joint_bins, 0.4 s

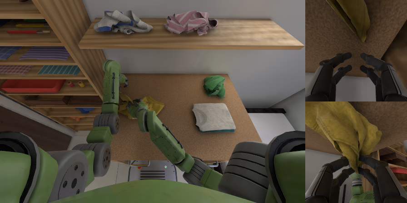R joints -49 -26 43 107 137 90 75, 443 113 930, 68 37 -63, -53 84 -8, 3, tips 18 -12 146, 18 8 144, -18 8 145, -18 -9 147. L joints 3 19 31 61 34 -111 -50, 675 237 848, 34 4 -94, -12 99 0, 20, tips 18 18 147, 18 -18 146, -18 -18 147, -18 18 147. Torso joints 663. Base. Head 0 57. Camera 107 3 1496, 54 0 -84, 0 -100 0

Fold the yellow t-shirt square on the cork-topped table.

125 120 131 137 124 133 127 0 128 128 128 128 128 128 128 128 128 128 128 128 128 127 129 129 128 127 128 41 128 128 128 128 128 128 128 128 128 128 128 128 128 128 128 128 128 128
